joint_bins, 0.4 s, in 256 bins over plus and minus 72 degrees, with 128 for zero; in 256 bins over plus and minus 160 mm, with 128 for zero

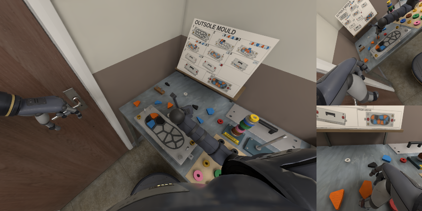R joints 7 23 -29 113 -26 -99 123, 496 -273 38, 54 1 -84, 5 -100 2, 49, tips 15 3 124, 15 90 126, 7 43 75, -10 40 66, -22 39 59. L joints 44 77 -32 124 103 -71 -23, 409 260 263, 0 0 -100, -44 90 0, 40, tips 15 -9 124, 15 -85 125, 6 -43 74, -10 -40 66, -22 -39 60. Torso joints 726. Base. Head -14 52. Camera 123 -18 630, 60 -15 -79, -25 -97 0

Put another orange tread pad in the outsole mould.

126 127 127 123 126 133 131 102 128 131 128 128 124 128 128 128 128 128 128 128 128 128 128 128 128 128 128 128 128 128 108 128 128 128 128 128 128 128 128 128 128 128 128 128 128 128 128 128 128 128 128 128
